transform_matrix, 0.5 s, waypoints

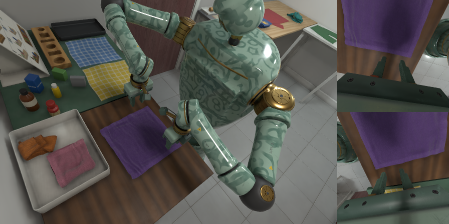R 395 -146 100, -3 -3 -100, 100 -2 -3, 36. L 390 103 101, 1 -1 -100, -100 0 -1, 36. Base. Camera 714 263 716, -51 -37 -78, -76 62 21
right matrix: 0.014 0.999 -0.032 0.395 0.999 -0.015 -0.032 -0.146 -0.032 -0.032 -0.999 0.100; gripper: 0.036
left matrix: 0.003 -1.000 0.015 0.390 -1.000 -0.003 -0.013 0.103 0.013 -0.015 -1.000 0.101; gripper: 0.036
base: 0.000 0.000 0.000

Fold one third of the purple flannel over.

right matrix: -0.004 1.000 -0.006 0.328 0.999 0.003 -0.035 -0.142 -0.035 -0.006 -0.999 0.033
left matrix: 0.016 -0.999 0.038 0.319 -1.000 -0.016 -0.014 0.093 0.014 -0.038 -0.999 0.032
